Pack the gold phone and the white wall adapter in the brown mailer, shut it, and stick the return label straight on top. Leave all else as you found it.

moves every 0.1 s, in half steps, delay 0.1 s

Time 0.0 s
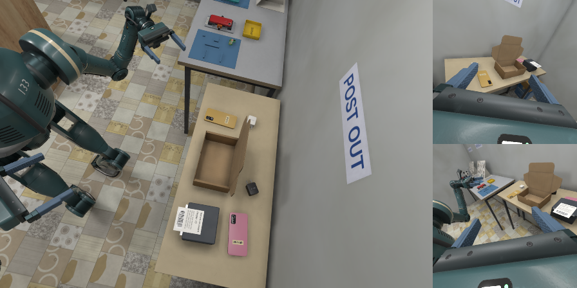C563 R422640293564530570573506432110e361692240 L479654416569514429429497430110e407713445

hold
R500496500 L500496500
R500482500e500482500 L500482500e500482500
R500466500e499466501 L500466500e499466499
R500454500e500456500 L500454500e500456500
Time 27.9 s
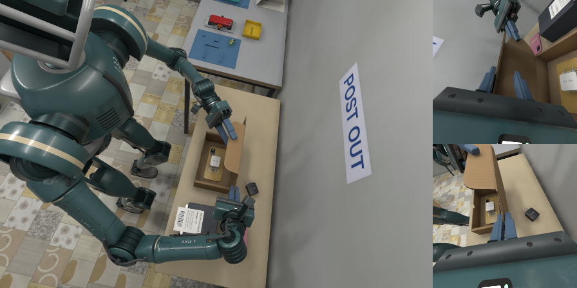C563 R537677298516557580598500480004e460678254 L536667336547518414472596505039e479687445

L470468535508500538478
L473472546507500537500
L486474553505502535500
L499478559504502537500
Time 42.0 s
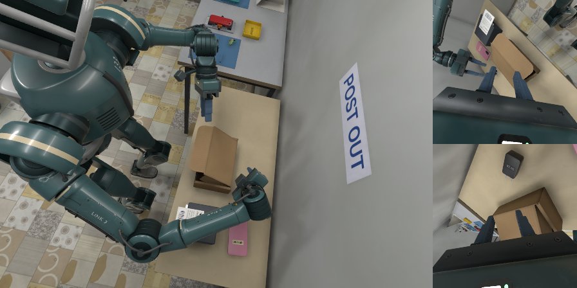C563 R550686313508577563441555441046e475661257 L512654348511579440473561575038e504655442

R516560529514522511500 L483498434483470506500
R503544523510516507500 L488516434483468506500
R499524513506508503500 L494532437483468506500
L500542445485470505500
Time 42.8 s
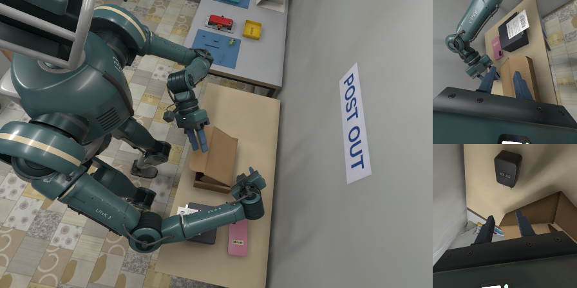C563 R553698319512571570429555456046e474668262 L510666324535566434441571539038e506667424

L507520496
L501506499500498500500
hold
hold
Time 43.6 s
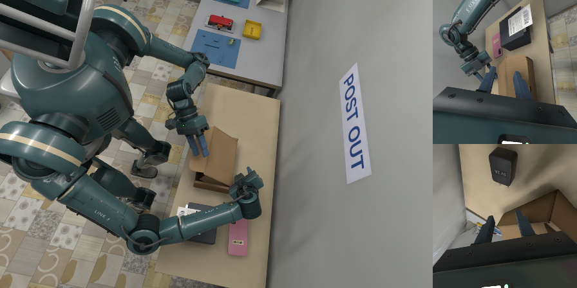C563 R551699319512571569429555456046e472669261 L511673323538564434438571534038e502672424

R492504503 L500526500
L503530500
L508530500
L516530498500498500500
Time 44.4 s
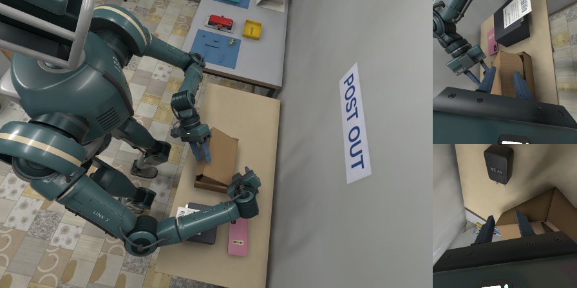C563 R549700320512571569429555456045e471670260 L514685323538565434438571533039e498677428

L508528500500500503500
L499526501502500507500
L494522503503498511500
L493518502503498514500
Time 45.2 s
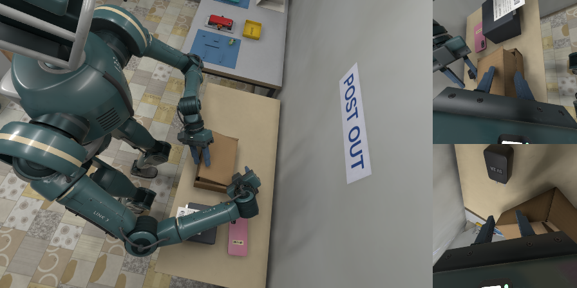C563 R549700320512571569429555456046e471670260 L513693323526572436426557535043e496679429

L494500500505500518500
L494502500503500520503
L494504500503500520500
L494504500503500520500
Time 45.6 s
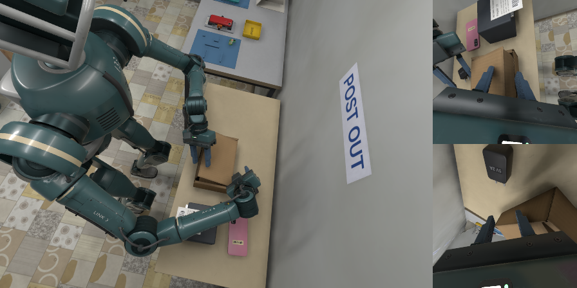C563 R549700320512571570429555456046e471670260 L512693323515577438419545536046e498678427

L494506500503500520500
L493510502505500518500
L493508502503500517500
L496506502502500516500
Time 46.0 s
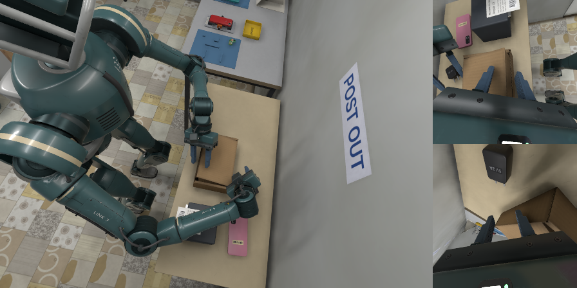C563 R549700320512571570429555456046e471670260 L511694323504580440413533537046e499677426

L497504500502500510500
hold
hold
R514484485501502499478 L493514502502500507500
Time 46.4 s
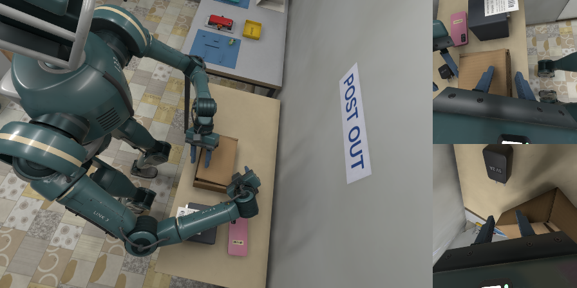C563 R549700320512571570429555456046e471670260 L511694323499580440411527537046e499677425

R525464468503502494500 L489526503503500514500
R514444450505506486500 L490532505503500514500
R497434436506510479500 L494530503503500511500
R467436433508512474500e433516434 L496518502
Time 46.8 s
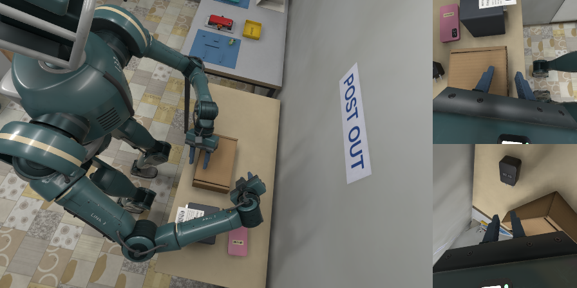C563 R552691312520568571432561460024e471668257 L509699324493581441409519538046e498679425

R443446441508512474500 L500502500500500503500
R423458447508512474500 L501482501500500503500
R415468453509510476500 L506462505497498503500
R410476459509510476500 L524446515489492509500
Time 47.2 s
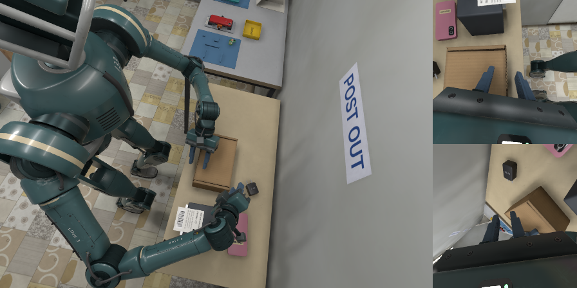C563 R539680299539558572442576470024e452672242 L509698324490580441409517538046e497679425

R408482463508510474500 L546444527482488516460
R413488470509508476500 L559456534481488518460
R419494473509508479500 L565474536482488516460e489502526
R427498475507508481500e387460474 L562486534483490515466
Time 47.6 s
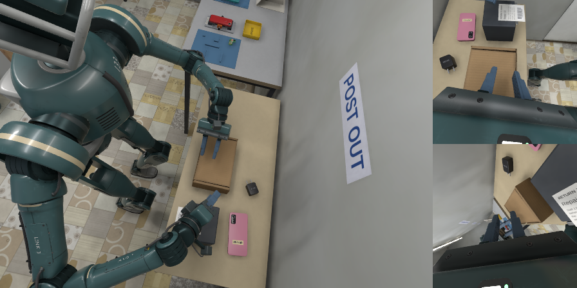C563 R519676291554544571455587480024e423671230 L519687331488571431405510528030e498676431

R437500479505506483500 L553490531486490512500
R443502482504504484500 L548492528489492512500
R442506483505506486500e410522531 L545494526489492512500
R431512477508508483500e393566570 L539494523489492509500
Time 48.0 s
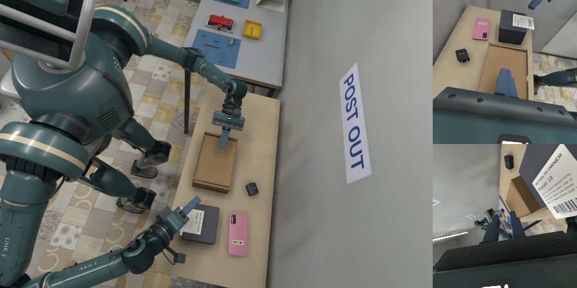C563 R505676286563534570466593485024e401664227 L531685337486562423402503521000e496677435

R418520467509510479500 L532494522492494506500
R415534461508510477500 L520496514496496504500
R421548458508510477500
R449566458509512476500
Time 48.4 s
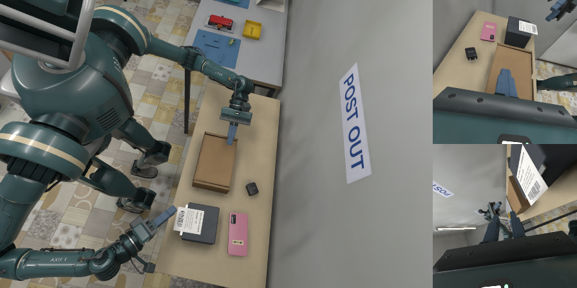C563 R488681279573519566481598493024e376677247 L537684341486557419401500517000e495677436

R480578460509512476500
R506570470508508480500
R521550481505506486500
R517528491503502491500
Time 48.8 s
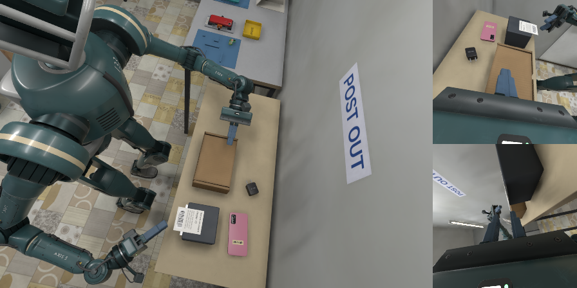C563 R485695271580502560498600499024e371689267 L537684341486557419401500517000e495677436

hold
hold
hold
R516500512
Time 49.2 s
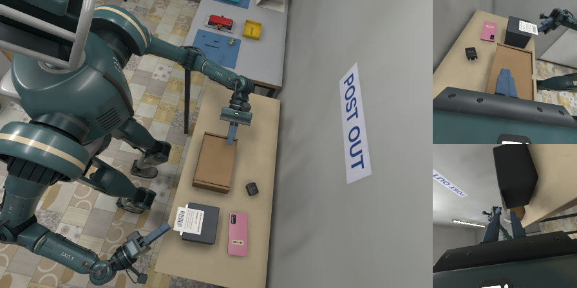C563 R486697270580500560500600500024e374692269 L536684341486557419401500517000e495677436

R533500523
R539500526
R533500523
R519500515
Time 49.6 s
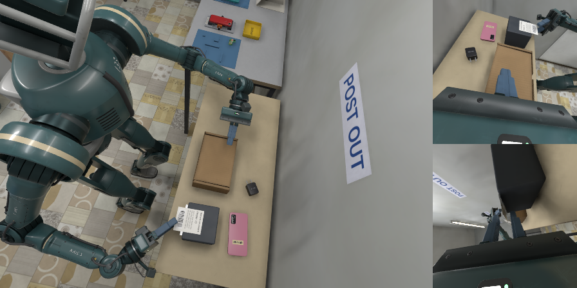C563 R493697275580500560500600500024e378694268 L536684341486558419401500517000e495677436

hold
hold
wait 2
R500500500500500500476
hold
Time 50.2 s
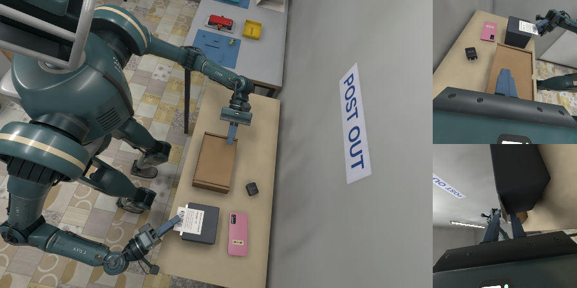C563 R494697276580500560500600500024e379695267 L536684341486557419401500517000e495677436

hold
hold
hold
hold
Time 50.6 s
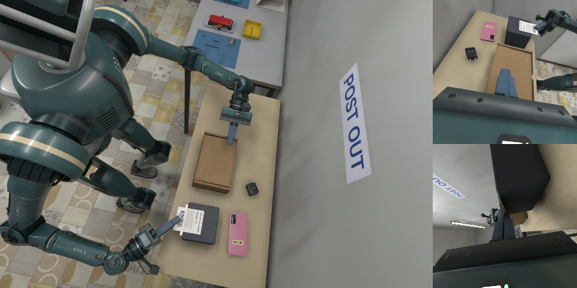C563 R494697276580500560500600500000e379695267 L536684341486557419401500517000e495677436

R503500500
hold
hold
hold
R501498501
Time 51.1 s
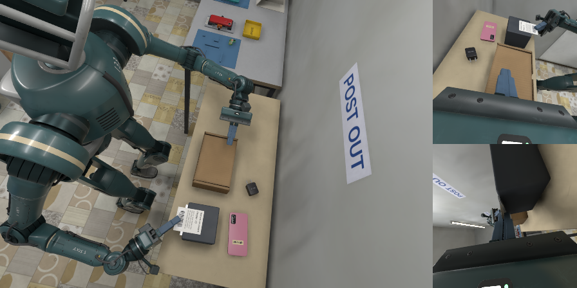C563 R494697276580500560500600500000e379695267 L536684341486557419401500517000e495677436

R500482503
R503466506500500503500
R519458521500500506500
R539458537502502510500e523492464
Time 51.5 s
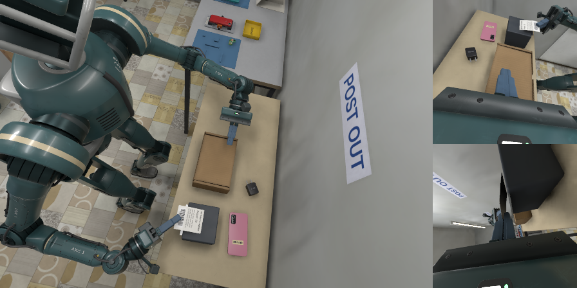C563 R495692277580501560499600500000e379693266 L536684341486557419401500517000e495677436

R553460555502502513500e535492454
R556466566500502514500e548486443
R552474576502502516500e556484440
R546482582503502514500e565492454
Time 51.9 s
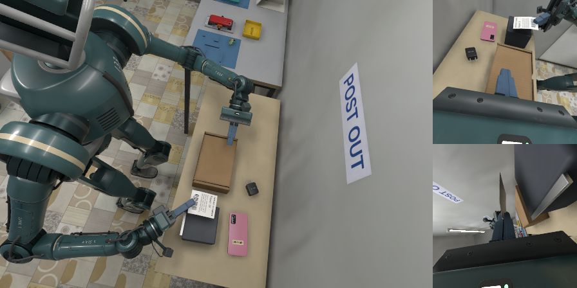C563 R506684290580508559489599501000e386691256 L536684341486558419401500517000e495677436

R539490587503502514500e566518494
R535496591503504514500e566548541
R531502592503504514500e563562576
R527506591503502514500
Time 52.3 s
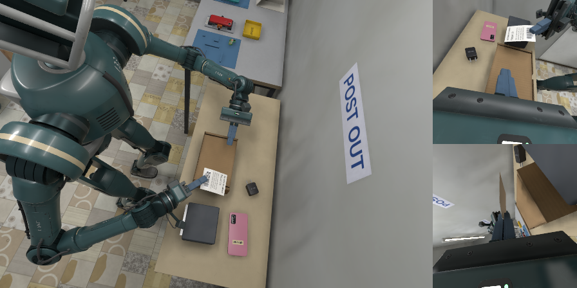C563 R515682310580515558479598504000e401695254 L536684341486558419401500517000e495677436

R521512591500502514500
R514518587500502514500
R505516568500502511500
R500514547502502507500
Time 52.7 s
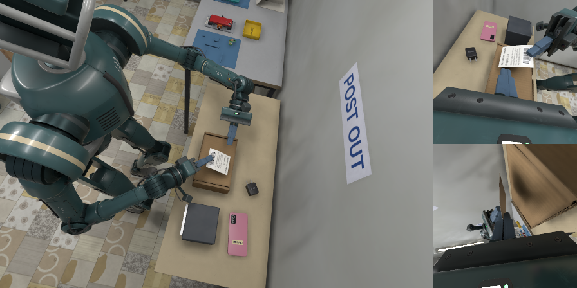C563 R519685329579522557469595506000e411706275 L536684341486558419401500517000e495677436

R498508523502500504500
R499502507
R500500500 L500500500
hold
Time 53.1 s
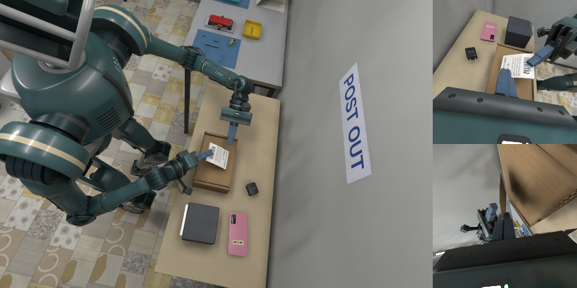C563 R519686334578524557466594506000e412708282 L536684341486558419401500517000e495677436

hold
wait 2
R499502499
hold
hold
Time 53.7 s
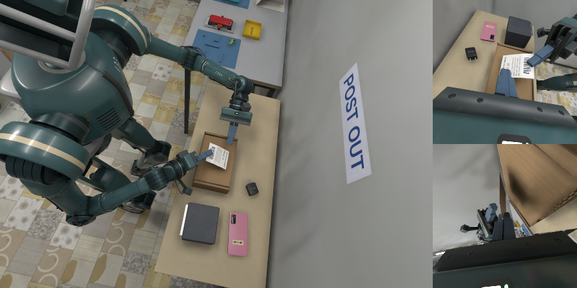C563 R519686334578524557466594506000e412708282 L536684341486557419401500517000e495677436

hold
R500518503 L495514482
R500534503e486498492 L492528462500502500500
R500538503e484496488 L489542448
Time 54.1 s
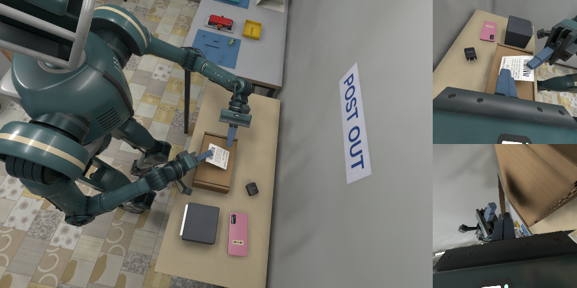C563 R519689334578524557466594506000e411708282 L536686338486558419401500517000e495677436

R499532501 L489550448500502500500
R499520501 L493548466
R500506500 L500540489
L500522500
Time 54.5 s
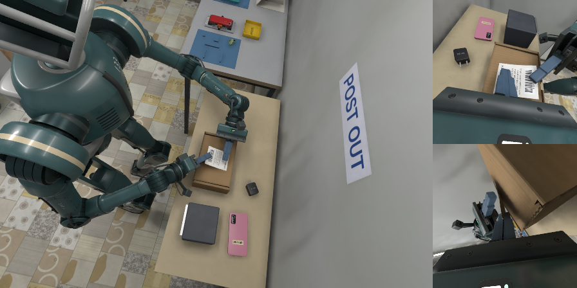C563 R518694334578524557466594506000e408707280 L534696330485558420402500518000e494681429

hold
hold
L500502500
hold
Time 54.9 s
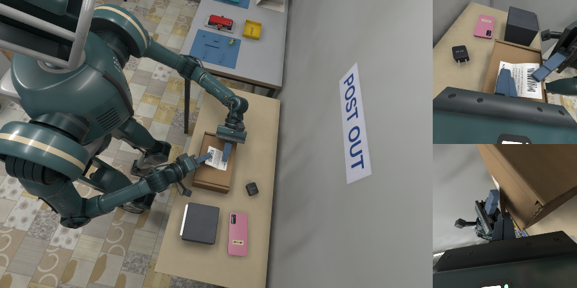C563 R518694334578524557466594506000e409707280 L534698330485557419402500518000e493682429

L500504500
hold
L500506500
hold
hold
R500500500500500500513
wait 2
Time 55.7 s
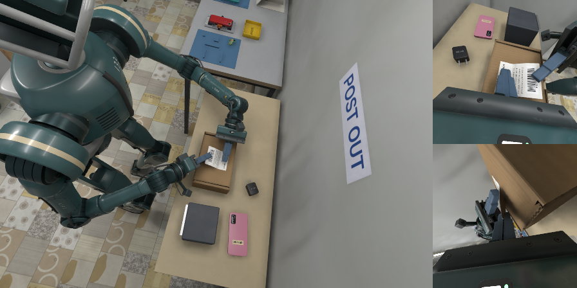C563 R519694334578524557466594507002e409707280 L534698330485557419402500518000e493682429

hold
R490498499
R473496497
R461488483500496500527
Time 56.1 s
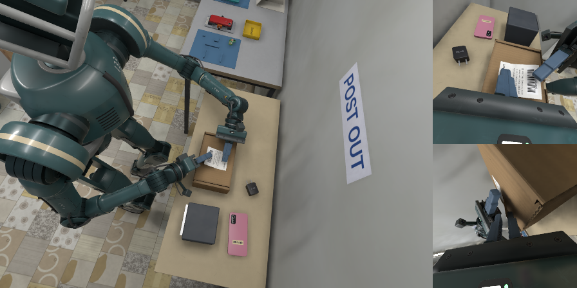C563 R518694334578524557466594506013e408707280 L534698330485557419402500518000e493682429

R462478459500492500500
R467470439500488500500
R474466426500484500500e492448380
R476464420500482500500e495430374 L492500503
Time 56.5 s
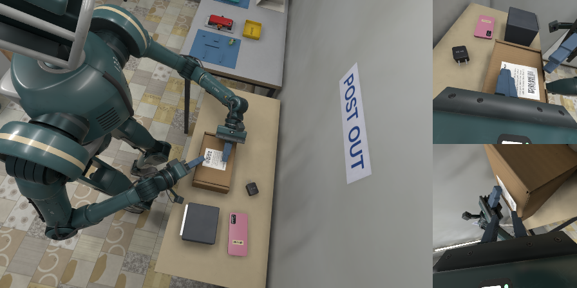C563 R510690326575524561466594505033e402702268 L534698330485557419402500518000e493682429

R478464419500484500500 L475488506
R478462424500484500500 L466490507
R478464424500484500500 L466508507
R483470434501486501500 L475518504
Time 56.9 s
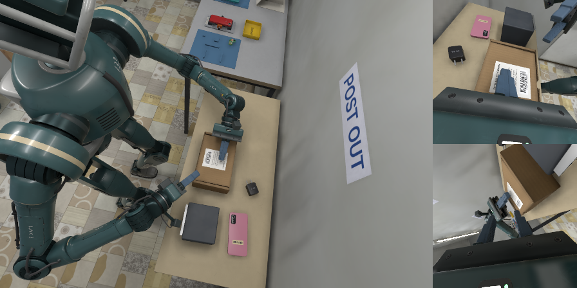C563 R504682308567525570466594500040e399687244 L530697331485558420402500518000e492683431

R484476452503490500500
R491484472501494499500 L487500502
L476488505
L466490507
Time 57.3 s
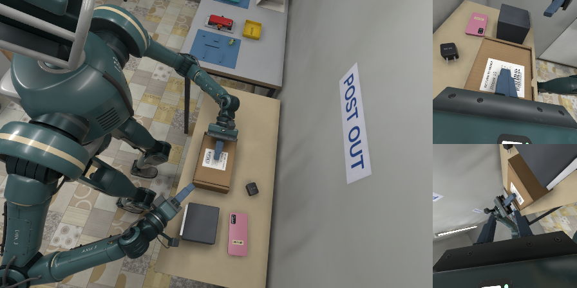C563 R501677297561524575466594497040e396680239 L525698331485558420402500518000e490684434

R500500500 L468508508
L476518505
L490510502
L497506500500502500500
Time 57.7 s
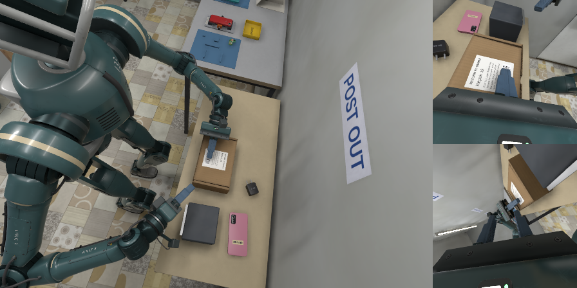C563 R501677297561524575466594497040e396680239 L519699333485557419402500518000e487685437

hold
hold
L503484503
L502464510501498501540
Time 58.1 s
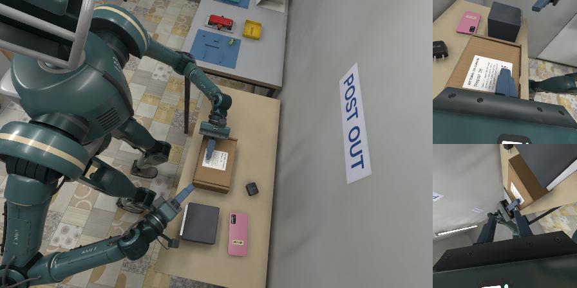C563 R501677297561524575466594497040e396680239 L519699333485557419402501519000e486685437

L507446531500492500500
L509444555500486500500
L511448573500480500500e478476561
L512454580500480500500e471476566
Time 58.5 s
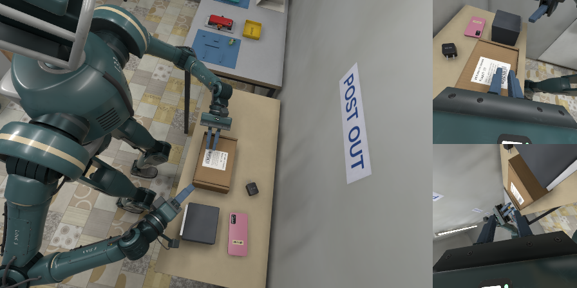C563 R501677297561524575466594497040e396680239 L520689339490557419401500513018e487681444

L512456580500480500500
L512460575500482500500
L509468558499486501500
L507478539499490501500
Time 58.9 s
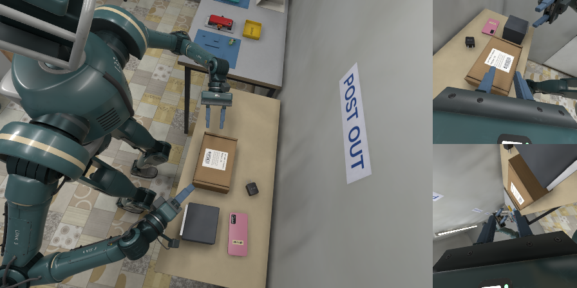C563 R501677297561524575466594497040e396680239 L523679357503558418400501497040e480674458

L505490521
hold
hold
hold
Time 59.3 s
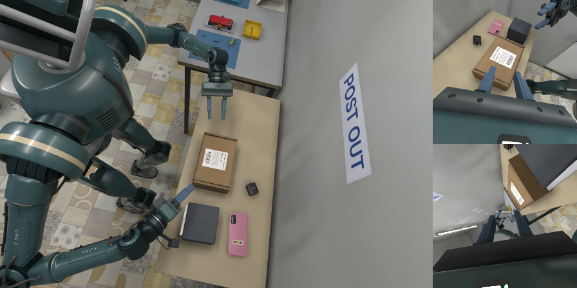C563 R501677297561524575466594497040e396680239 L523676363506557418400500493040e477671463

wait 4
L500498500
hold
L500500500
hold
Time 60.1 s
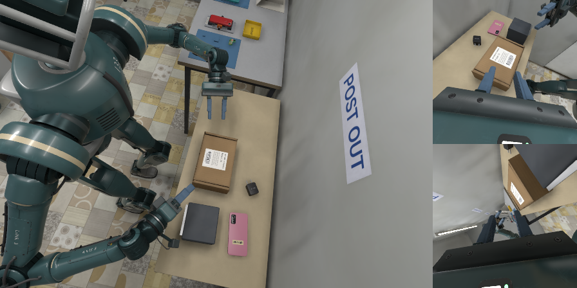C563 R501677297561524575466594497040e396680239 L523675362506557418400500493040e477671463

hold
hold
hold
hold
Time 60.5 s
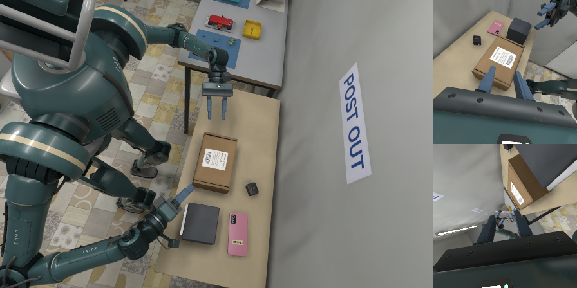C563 R501677297561524575466594497040e396680239 L523676362506557418400500493040e477671463

done
